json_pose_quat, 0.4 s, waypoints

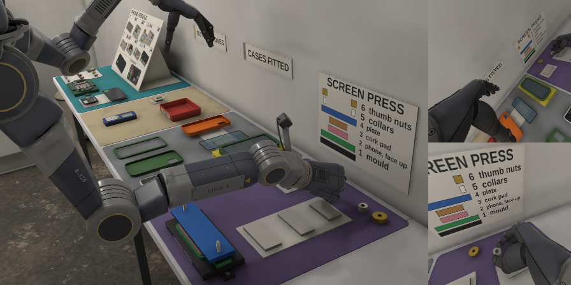R 682 -166 50, 41 57 -71, 81 -59 0, 7, tips 15 31 124, 16 60 126, 7 45 63, -10 42 57, -22 41 51. L 555 252 312, 0 -1 -100, -95 31 0, 96, tips 15 12 123, 21 -106 124, 4 -106 125, -13 -107 122, -28 -104 102. Base. Camera 107 -877 610, 36 82 -44, 89 -44 -9
{"right": {"position": [0.682, -0.166, 0.050], "rotation": [0.172, -0.824, -0.420, -0.338], "gripper": 0.007, "thumb": [0.015, 0.031, 0.124], "index": [0.016, 0.060, 0.126], "middle": [0.007, 0.045, 0.063], "ring": [-0.010, 0.042, 0.057], "little": [-0.022, 0.041, 0.051]}, "left": {"position": [0.555, 0.252, 0.312], "rotation": [0.002, 0.586, -0.810, 0.003], "gripper": 0.096, "thumb": [0.015, 0.012, 0.123], "index": [0.021, -0.106, 0.124], "middle": [0.004, -0.106, 0.125], "ring": [-0.013, -0.107, 0.122], "little": [-0.028, -0.104, 0.102]}, "base": [0.000, 0.000, 0.000]}

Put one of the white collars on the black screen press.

{"right": {"position": [0.593, -0.190, 0.062], "rotation": [0.190, -0.802, -0.460, -0.330], "gripper": 0.000, "thumb": [0.017, 0.042, 0.121], "index": [0.018, 0.049, 0.122], "ring": [-0.010, 0.042, 0.056], "little": [-0.021, 0.042, 0.051]}, "left": {"rotation": [0.001, 0.586, -0.810, 0.003]}}
